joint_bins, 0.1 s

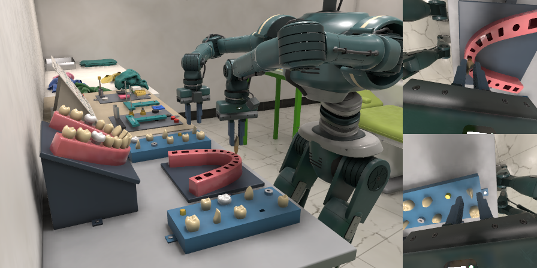R joints 72 70 -82 125 -100 86 -35, 357 -277 87, 0 0 -100, -100 -1 0, 28. L joints 99 17 -108 115 -88 73 -4, 337 12 101, 0 0 -100, 98 -18 0, 15. Torso joints 430. Base. Camera 799 886 469, -35 -88 -33, -92 38 -2

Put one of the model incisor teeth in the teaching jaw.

125 127 126 126 124 124 128 66 125 127 125 127 124 126 129 23 128 128 128 128
